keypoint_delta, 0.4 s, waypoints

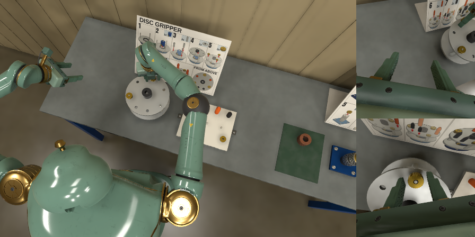R -106 1017 485, 1 100 -1, 99 -1 12, 44. L -414 898 457, 47 76 45, 69 1 -73, 66. Base. Camera 2007, 1 96 28, 100 -1 0

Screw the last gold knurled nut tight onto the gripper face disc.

R501495501495499498504499501 L500500500500501501499501501 B500501500
